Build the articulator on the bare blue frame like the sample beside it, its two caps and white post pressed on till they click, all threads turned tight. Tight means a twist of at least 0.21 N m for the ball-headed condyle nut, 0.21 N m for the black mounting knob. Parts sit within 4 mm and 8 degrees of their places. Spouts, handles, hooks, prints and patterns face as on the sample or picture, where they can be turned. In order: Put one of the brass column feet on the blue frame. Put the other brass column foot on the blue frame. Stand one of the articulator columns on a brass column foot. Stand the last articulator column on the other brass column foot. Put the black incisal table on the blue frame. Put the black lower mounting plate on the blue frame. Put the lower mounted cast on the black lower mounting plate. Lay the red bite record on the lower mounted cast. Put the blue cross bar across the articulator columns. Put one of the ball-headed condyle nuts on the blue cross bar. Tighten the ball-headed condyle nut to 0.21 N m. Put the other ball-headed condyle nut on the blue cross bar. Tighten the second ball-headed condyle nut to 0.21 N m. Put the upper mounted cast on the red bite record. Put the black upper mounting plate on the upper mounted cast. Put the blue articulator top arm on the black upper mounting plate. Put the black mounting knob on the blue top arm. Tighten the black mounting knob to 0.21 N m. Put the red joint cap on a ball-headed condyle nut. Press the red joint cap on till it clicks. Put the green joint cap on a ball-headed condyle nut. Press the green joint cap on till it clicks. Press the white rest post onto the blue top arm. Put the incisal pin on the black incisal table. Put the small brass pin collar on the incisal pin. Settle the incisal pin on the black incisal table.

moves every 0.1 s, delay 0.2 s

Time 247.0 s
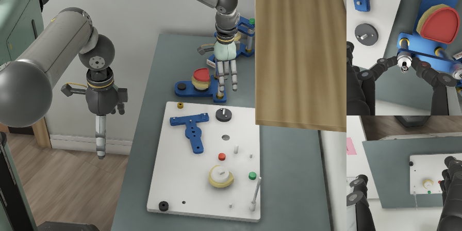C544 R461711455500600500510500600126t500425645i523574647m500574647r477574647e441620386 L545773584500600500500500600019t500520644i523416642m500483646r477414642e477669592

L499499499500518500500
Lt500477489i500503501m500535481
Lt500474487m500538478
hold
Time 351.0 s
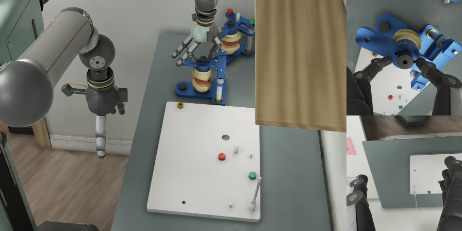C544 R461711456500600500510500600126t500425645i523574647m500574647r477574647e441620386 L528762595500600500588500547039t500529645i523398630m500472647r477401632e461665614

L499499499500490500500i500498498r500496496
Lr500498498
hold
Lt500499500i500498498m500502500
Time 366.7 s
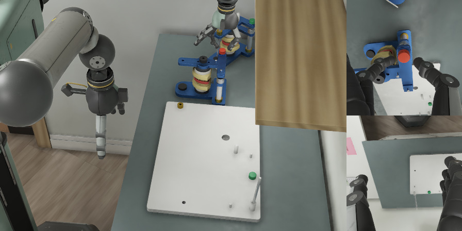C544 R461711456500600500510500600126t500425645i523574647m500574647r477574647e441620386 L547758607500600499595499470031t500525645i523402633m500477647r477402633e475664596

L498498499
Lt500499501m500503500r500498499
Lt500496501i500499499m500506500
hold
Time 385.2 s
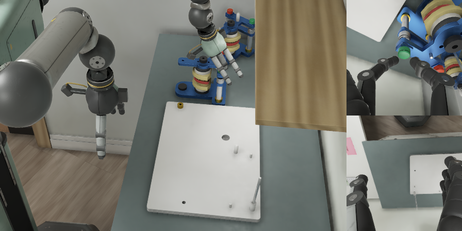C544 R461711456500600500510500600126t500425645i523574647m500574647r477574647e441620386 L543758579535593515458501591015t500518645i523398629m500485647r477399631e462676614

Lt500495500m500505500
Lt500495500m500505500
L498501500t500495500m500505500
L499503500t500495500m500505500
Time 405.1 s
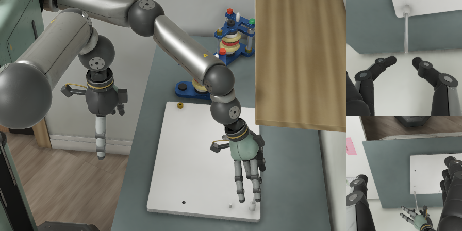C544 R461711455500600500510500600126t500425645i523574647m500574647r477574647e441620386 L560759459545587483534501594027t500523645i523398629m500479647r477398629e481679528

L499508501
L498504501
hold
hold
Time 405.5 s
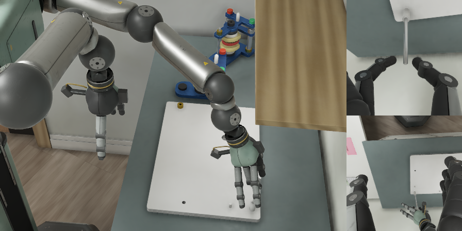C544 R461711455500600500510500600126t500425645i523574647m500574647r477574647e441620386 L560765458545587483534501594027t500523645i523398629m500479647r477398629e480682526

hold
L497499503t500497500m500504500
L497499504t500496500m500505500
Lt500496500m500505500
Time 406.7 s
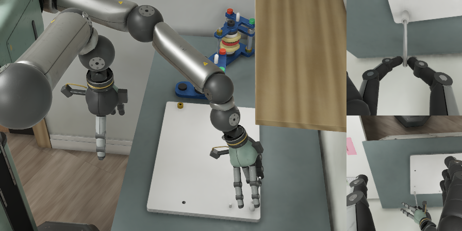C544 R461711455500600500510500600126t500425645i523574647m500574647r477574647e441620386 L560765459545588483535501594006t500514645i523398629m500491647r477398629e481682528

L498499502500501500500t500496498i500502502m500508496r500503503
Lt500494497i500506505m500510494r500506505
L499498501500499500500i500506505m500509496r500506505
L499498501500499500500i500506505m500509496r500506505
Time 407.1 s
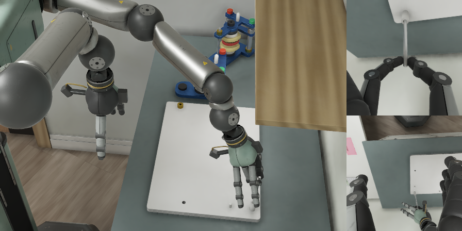C544 R461711455500600500510500600126t500425645i523574647m500574647r477574647e441620386 L559765459546587482535501594004t500514645i523400631m500492646r477400631e481682529

Lt500494498i500506505r500506505
Li500507505r500507505
L498497502i500507504r500506504
L498491502i500507504r500504503
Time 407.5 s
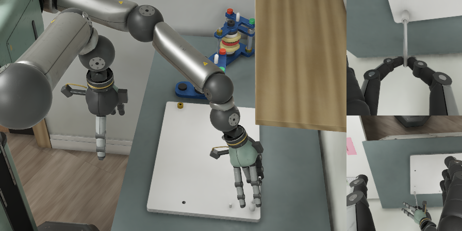C544 R461711455500600500510500600126t500425645i523574647m500574647r477574647e441620386 L560765459546587483534501594003t500513644i523407637m500492646r477407637e481682528

L498483502i500507504r500505503
L495474503i500507504
L491469508500499500500i500507504r500502501
L481474521500498500500i500507503r500502501
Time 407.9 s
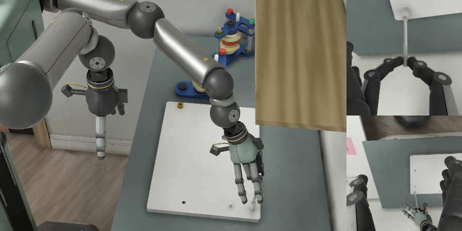C544 R461711455500600500510500600126t500425645i523574647m500574647r477574647e441620386 L559758459546587483534501594003t500513644i523416642m500492646r477414642e482678531

L472481535500497500500
L469486544500496500500e506492555
L471489546499495500500r500502501
L471490546500495500500
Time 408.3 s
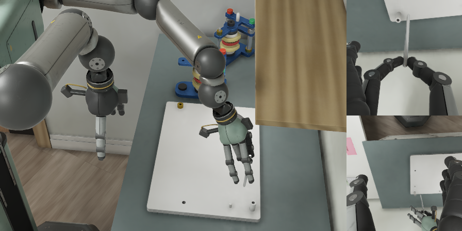C544 R461711455500600500510500600126t500425645i523574647m500574647r477574647e441620386 L549749472547587484530501595003t500513644i523422645m500492646r477415642e486674551

L471491546500494501500
L472490546500494501500r500502501e493496542
L473491547500494500500e492485542
L474490547500494500500e491475538
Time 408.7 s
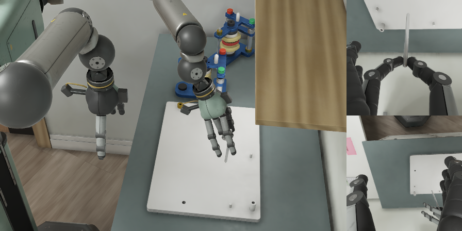C544 R461711455500600500510500600126t500425645i523574647m500574647r477574647e441620386 L538745492548587488522501597003t500513644i523423645m500492646r477417643e484672571

L474490548500493501500e487474537
L475490548500493501500e485475535
L477490548500493500500r500502501e482477535
L478489548500492500500e479478535
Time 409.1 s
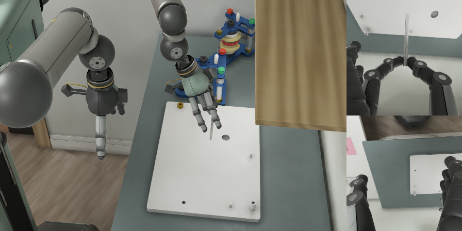C544 R461711455500600500510500600126t500425645i523574647m500574647r477574647e441620386 L527741513550586492513502599003t500513644i523423645m500492646r477418644e478661589

L479488548500492500500e477483534
L481489549500493500500e473490537
L483489550500493500500e470488535
L485488550500492499500e467491535
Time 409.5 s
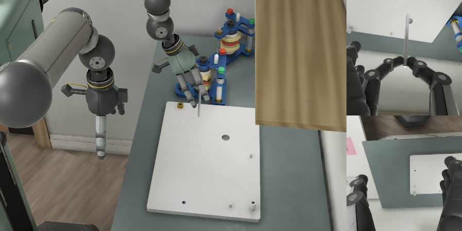C544 R461711455500600500510500600126t500425645i523574647m500574647r477574647e441620386 L519736535551586497502502600003t500513644i523423645m500492646r477420644e467654606

L486488549500492499500e465501535
L487489550500493499500e461506535
L489488550500493499500e458507533
L490488551499493499500e455510530
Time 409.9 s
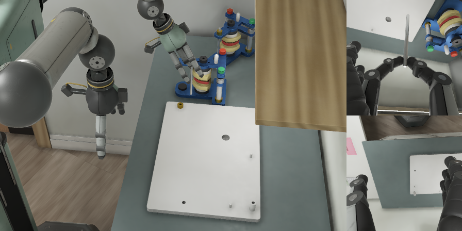C544 R461711456500600500510500600126t500425645i523574647m500574647r477574647e441620386 L514732557552585502491503600003t500513644i523423645m500492646r477420644e451653622

L492488550500493500500
L493488550500494500500
L494489549500494499500
L494492543500495499500
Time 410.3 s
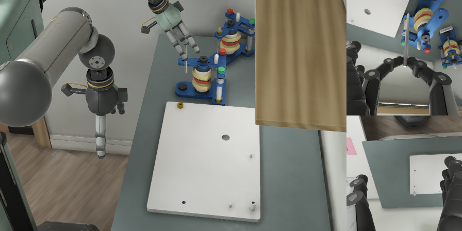C544 R461711456500600500510500600126t500425645i523574647m500574647r477574647e441620386 L511727580553585506481504598003t500513644i523423645m500492646r477420644e431659634

L494495535500496499500
L496501523
L498506513
L499505504501499500500
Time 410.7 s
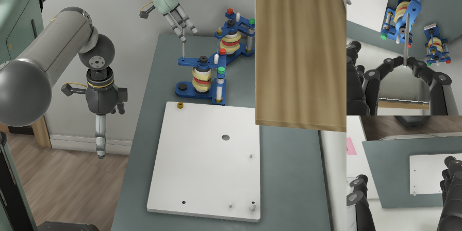C544 R461711456500600500510500600126t500425645i523574647m500574647r477574647e441620386 L509725596553584509475505597003t500513644i523423645m500492646r477420644e417665639

L499501500
hold
hold
hold
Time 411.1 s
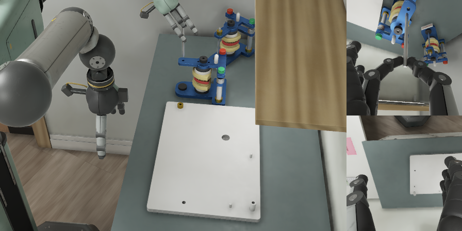C544 R461711456500600500510500600126t500425645i523574647m500574647r477574647e441620386 L509727598553584510475504597003t500513644i523423645m500492646r477420644e417665639

hold
L499499497
L499499496
hold
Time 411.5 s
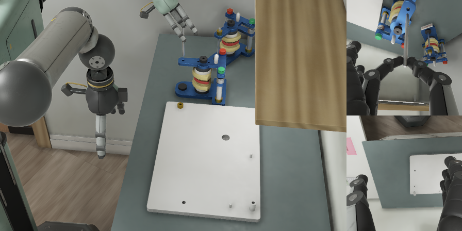C544 R461711456500600500510500600126t500425645i523574647m500574647r477574647e441620386 L509727598553584510475505597003t500513644i523423645m500492646r477420644e417665639

hold
hold
L499499499
L499500499
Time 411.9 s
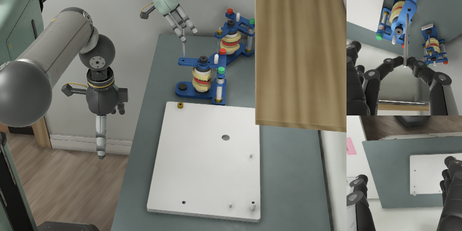C544 R461711456500600500510500600126t500425645i523574647m500574647r477574647e441620386 L509727597553584510475504597003t500513644i523423645m500492646r477420644e417665639

L499502499
L499503499
L498503499
L498503499501500500500
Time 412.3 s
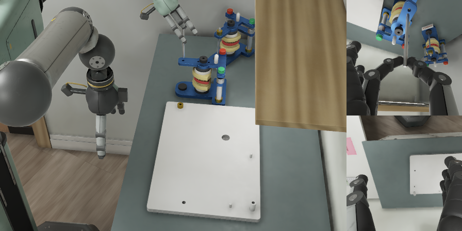C544 R461711456500600500510500600126t500425645i523574647m500574647r477574647e441620386 L509728597553584510475505597003t500513644i523423645m500492646r477420644e417665639

L498502499
L499501498
L499501499
L499502499
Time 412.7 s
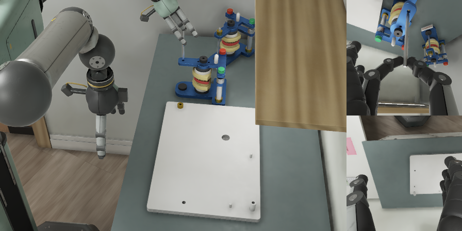C544 R461711456500600500510500600126t500425645i523574647m500574647r477574647e441620386 L509730597553584511475504597003t500513644i523423645m500492646r477420644e418665639

L498503499
L498503499
L498502499
L499501499
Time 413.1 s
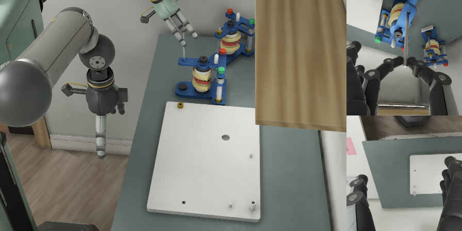C544 R461711456500600500510500600126t500425645i523574647m500574647r477574647e441620386 L509731597553584511475504597003t500513644i523423645m500492646r477420644e417666639

L499500499
hold
hold
L498504499501500500500
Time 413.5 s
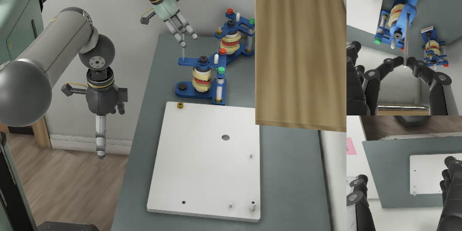C544 R461711456500600500510500600126t500425645i523574647m500574647r477574647e441620386 L509732597553584511475504597003t500513644i523423645m500492646r477420644e417666639

L498509499
L498514498501500500500
L499517499
L499522499
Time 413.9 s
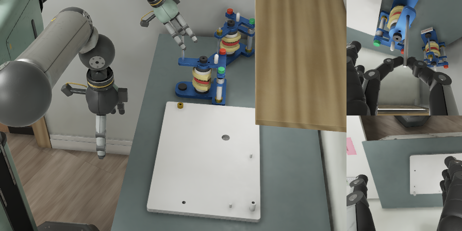C544 R461711456500600500510500600126t500425645i523574647m500574647r477574647e441620386 L509736597553584512475503597003t500513644i523423645m500492646r477420644e418666639

L499526499
L498527499
L498526499
L498522499
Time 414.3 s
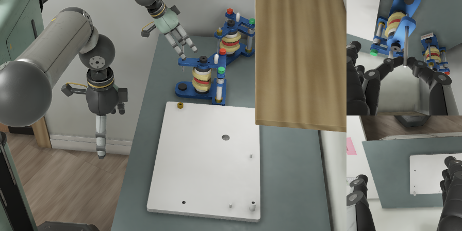C544 R461711456500600500510500600126t500425645i523574647m500574647r477574647e441620386 L509747597553584512474502597003t500513644i523423645m500492646r477420644e419668638

L498518499
L498513499
L498510499
hold
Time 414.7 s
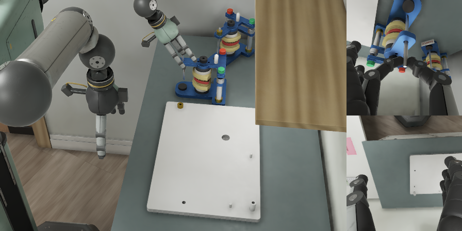C544 R461711456500600500510500600126t500425645i523574647m500574647r477574647e441620386 L509756597553584512474502597003t500513644i523423645m500492646r477420644e420669638

L499500499
hold
hold
L499502499501500499500
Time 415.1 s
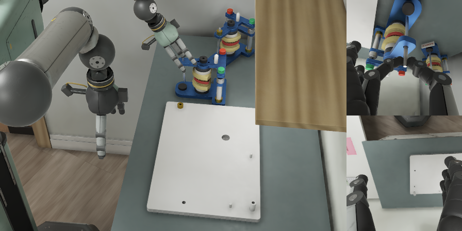C544 R461711456500600500510500600126t500425645i523574647m500574647r477574647e441620386 L509758597553584512474502597003t500513644i523423645m500492646r477420644e420669638

L499506499502500498500
L498508499
L498506499
Lt500493498m500508497
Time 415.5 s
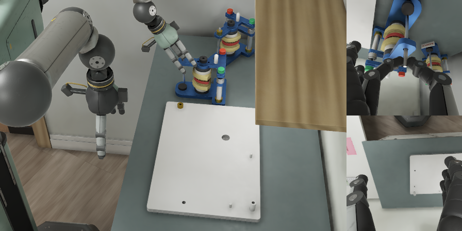C544 R461711456500600500510500600126t500425645i523574647m500574647r477574647e441620386 L509760597554583513474501597003t500513644i523423645m500492646r477420644e421670638

L499500499
hold
hold
L498498499
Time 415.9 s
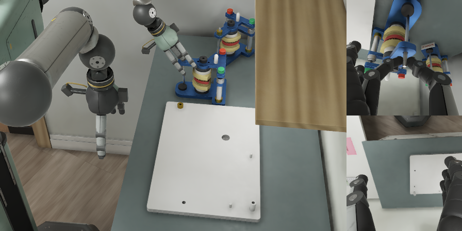C544 R461711456500600500510500600126t500425645i523574647m500574647r477574647e441620386 L509761597554583513474501597003t500512645i523423645m500491647r477420644e421670638

L498497499
L499496499
L499496499
hold
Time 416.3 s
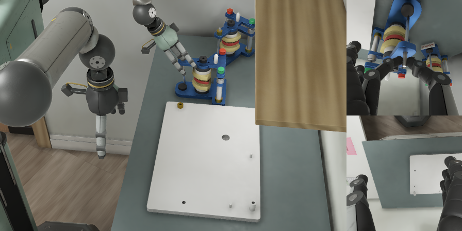C544 R461711456500600500510500600126t500425645i523574647m500574647r477574647e441620386 L509761597554583513474501597003t500512645i523423645m500491647r477420644e421670638

L499498499500500499500
L499498499499500498500
L498499500499500498500
L498499500499500498500
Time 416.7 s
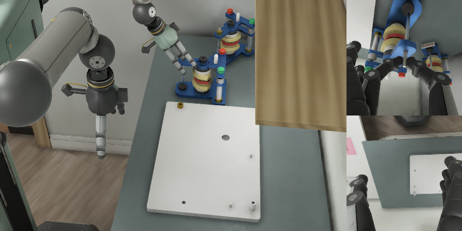C544 R461711456500600500510500600126t500425645i523574647m500574647r477574647e441620386 L509760597555582513474502597003t500512645i523423645m500491647r477420644e420670638

hold
hold
Lt500495498m500510496
hold
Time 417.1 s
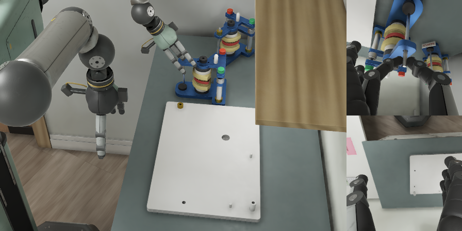C544 R461711456500600500510500600126t500425645i523574647m500574647r477574647e441620386 L509760597556582512475504597003t500512645i523423645m500491647r477420644e418670639

hold
L498500499499500500500
L498502500
hold
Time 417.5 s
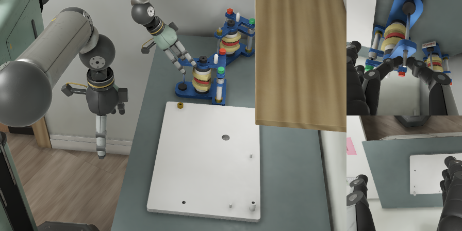C544 R461711456500600500510500600126t500425645i523574647m500574647r477574647e441620386 L509761597556582511475504597003t500512645i523423645m500491647r477420644e418670639

L499500499
L499499499
hold
hold
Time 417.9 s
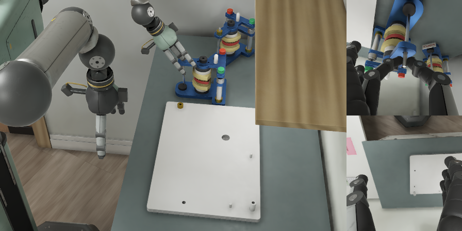C544 R461711456500600500510500600126t500425645i523574647m500574647r477574647e441620386 L509761597556582511475504597003t500512645i523423645m500491647r477420644e418670639

L499497499
hold
L499497500500500501500
L499497500499500502500
